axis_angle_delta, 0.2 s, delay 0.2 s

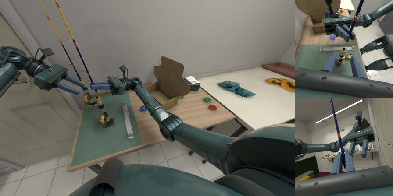R 514 90 277, -28 91 30, 95 30 0, 10. L 537 157 265, -21 -75 -63, -96 27 -1, 40. Base. Head -17 41. Camera 110 -25 518, 72 -22 -66, -30 -95 0

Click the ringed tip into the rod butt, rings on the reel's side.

right position: 0.0 0.3 -0.3; rotation: 0.85 -0.49 -0.18 1.4; gripper: 0.0
left position: 0.0 -0.1 0.1; rotation: 0.98 -0.12 0.15 0.5
base: 0.0 0.0 0.0
